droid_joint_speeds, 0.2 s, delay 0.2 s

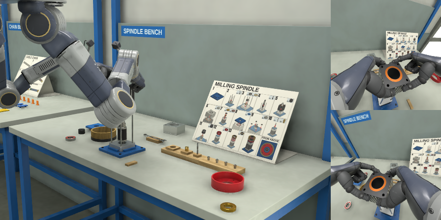R joints 46 41 -74 101 47 -53 53, 527 -20 1115, 0 70 -71, 100 1 0, 76, tips 15 4 125, 23 97 127, 4 93 126, -10 43 56, -22 42 51. L joints 33 27 -48 101 40 -65 39, 528 27 1116, 0 -71 -71, -100 0 0, 74, tips 14 -4 125, 23 -92 125, 5 -92 125, -10 -43 56, -22 -42 51. Torso joints 751. Base. Camera -471 -1215 1382, 70 68 -22, 70 -72 1

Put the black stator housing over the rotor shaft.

[-0.01, -0.02, 0.02, -0.03, -0.01, 0.01, -0.03, 0.37, 0.000, 0.000, 0.000, 0.000, 0.000, 0.000, 0.000, 0.000, 0.000, 0.000, 0.000, 0.000, 0.000, 0.000, 0.000, 0.00, -0.02, -0.01, -0.01, -0.01, 0.02, -0.02, 0.38, 0.000, 0.000, 0.000, 0.000, 0.000, 0.000, 0.000, 0.000, 0.000, 0.000, 0.000, 0.000, 0.000, 0.000, 0.000, 0.004, 0.000, 0.000, 0.00]
